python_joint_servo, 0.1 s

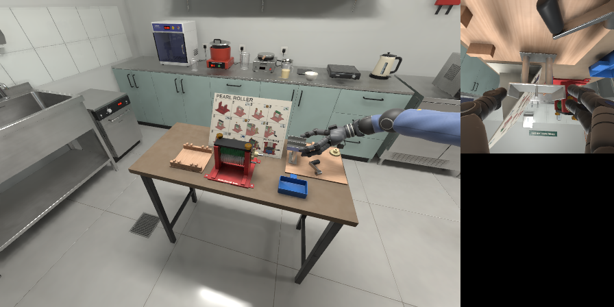R joints 100 61 -119 87 -20 44 -26, 885 -341 116, 22 82 -53, -97 26 0, 114, tips 0 -69 177, 15 67 178, -15 67 178. Torso joints 683. Base. Head 2 39. Camera 143 -5 650, 77 3 -63, 4 -100 -1
arm.servo_j([1.740, 1.056, -2.071, 1.512, -0.344, 0.765, -0.447])
arm.gripper.move(0.114)
arm.move_thumb(0.000, -0.069, 0.177)
arm.move_index(0.015, 0.067, 0.178)
arm.move_middle(-0.015, 0.067, 0.178)
torso.move(0.683)
base.move(0.000, 0.000, 0.000)
head.move(0.036, 0.680)

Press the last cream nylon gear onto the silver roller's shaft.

arm.servo_j([1.773, 1.081, -2.076, 1.512, -0.378, 0.794, -0.461])
arm.gripper.move(0.115)
arm.move_thumb(0.000, -0.070, 0.177)
arm.move_index(0.015, 0.068, 0.178)
arm.move_middle(-0.015, 0.068, 0.178)
